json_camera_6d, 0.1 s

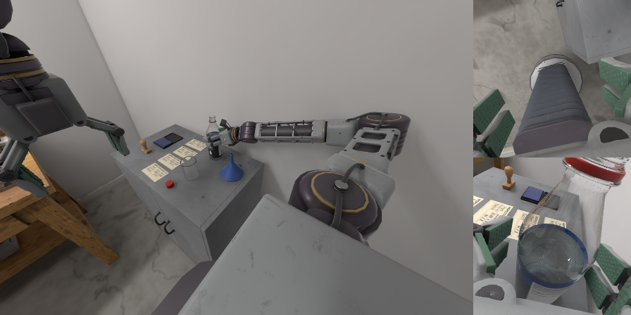R -115 -103 806, -74 -1 67, 58 -52 63, 101. L -275 18 291, 0 77 64, 59 -52 62, 112. Camera 567, 0 -77 -64
{"right": {"position": [-0.115, -0.103, 0.806], "rotation": [-0.344, -0.853, -0.393, 0.576, -0.522, 0.629], "gripper": 0.101}, "left": {"position": [-0.275, 0.018, 0.291], "rotation": [-0.808, -0.377, 0.452, 0.589, -0.515, 0.623], "gripper": 0.112}}

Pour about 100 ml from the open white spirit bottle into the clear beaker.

{"right": {"position": [-0.119, -0.104, 0.810], "rotation": [-0.343, -0.854, -0.391, 0.580, -0.520, 0.627], "gripper": 0.101}, "left": {"position": [-0.275, 0.018, 0.291], "rotation": [-0.808, -0.377, 0.452, 0.589, -0.516, 0.622], "gripper": 0.112}}
